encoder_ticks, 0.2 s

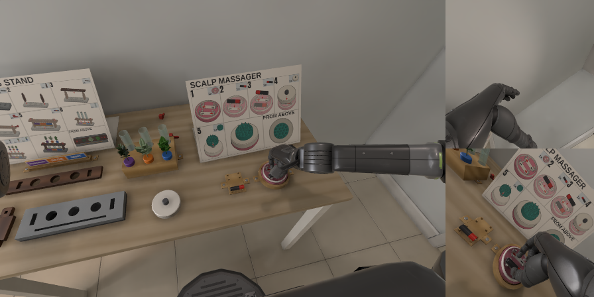R joints 66 68 -101 117 26 -45 68, 409 -277 63, 0 -2 -100, 98 17 0, 12, tips 15 28 124, 15 66 125, 6 44 72, -10 42 63, -21 39 57. L joints 76 20 -20 85 90 -60 72, 525 34 679, -22 -97 6, -98 22 -5, 96, tips 15 12 123, 21 -106 124, 4 -106 125, -13 -107 122, -28 -104 102. Torso joints 355. Base. Head -12 51. Camera 70 -18 661, 61 -14 -78, -22 -98 0
2802,2819,895,3380,2345,1534,2827,12,15,28,124,15,66,125,6,44,72,-10,42,63,-21,39,57,2913,2274,1818,3013,3070,1370,2862,96,15,12,123,21,-106,124,4,-106,125,-13,-107,122,-28,-104,102,355,0,0,2048,1906,2624

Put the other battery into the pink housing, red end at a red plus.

2885,2820,812,3347,2469,1680,2590,12,16,27,124,15,66,125,7,44,74,-10,41,64,-21,39,59,2913,2274,1818,3012,3070,1370,2860,96,15,12,123,21,-106,124,4,-106,125,-13,-107,122,-28,-104,102,355,0,0,2048,1906,2624
